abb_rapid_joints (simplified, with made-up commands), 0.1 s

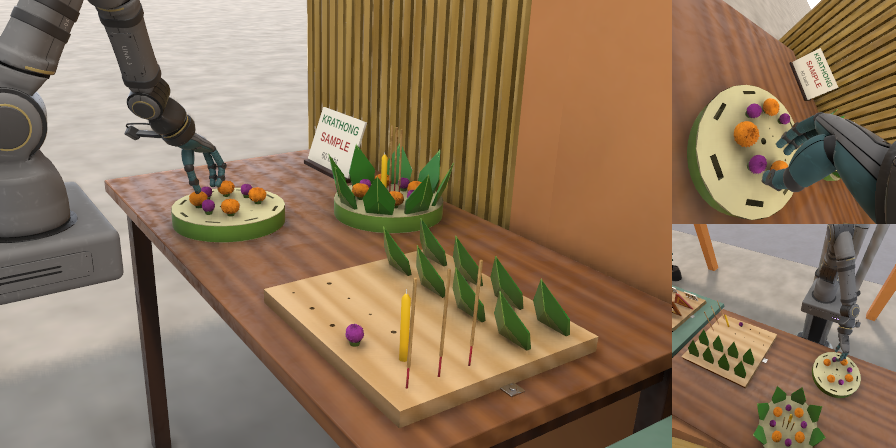R joints 10 22 42 134 65 -25 -74, 412 175 72, 8 -15 -99, 90 43 0, 34, tips 12 16 105, 18 62 106, 3 63 105. Torso joints 558. Base. Camera -55 -1094 507, 48 80 -36, 86 -51 0
MoveAbsJ [9.9,22.4,41.8,134.3,64.6,-24.6,-74.2], v10, fine, tool0;
g_MoveTo 33.6;
Set_thumb [12.3,16.3,104.9];
Set_index [17.9,62.4,105.8];
Set_middle [2.9,62.6,105.4];
Set_torso [557.9];
Set_base [0.0,0.0,0.0];

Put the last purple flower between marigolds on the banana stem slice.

MoveAbsJ [9.4,19.5,41.5,134.4,69.4,-22.5,-77.7], v150, fine, tool0;
g_MoveTo 34.2;
Set_thumb [12.5,16.3,104.9];
Set_index [17.9,62.5,105.7];
Set_middle [2.9,62.7,105.4];
